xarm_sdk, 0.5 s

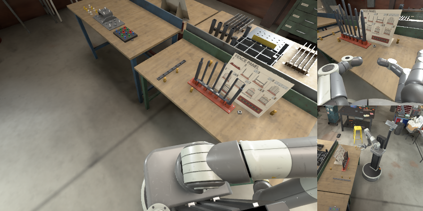R 149 -386 187, 87 -40 -29, -43 -90 -8, 37, tips 0 -32 158, 30 125 157, 0 29 160, -30 125 157. Base. Head -10 58. Camera 8 144 958, 52 -9 -85, -17 -98 0
arm.set_servo_cartesian([148.9, -386.0, 186.7, -165.3, -72.4, -39.8])
arm.set_gripper_position(207)
arm.move_thumb(0.0, -31.6, 157.9)
arm.move_index(30.3, 124.9, 156.6)
arm.move_middle(0.0, 28.9, 160.1)
arm.move_ring(-30.3, 125.0, 156.5)
base.move(0.0, 0.0, 0.0)
head.move(-10.1, 58.1)

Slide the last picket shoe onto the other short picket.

arm.set_servo_cartesian([160.0, -401.8, 197.3, -166.7, -69.8, -41.0])
arm.set_gripper_position(206)
arm.move_thumb(0.0, -31.5, 157.9)
arm.move_index(30.3, 125.0, 156.1)
arm.move_middle(0.0, 29.0, 160.0)
arm.move_ring(-30.3, 125.5, 156.1)
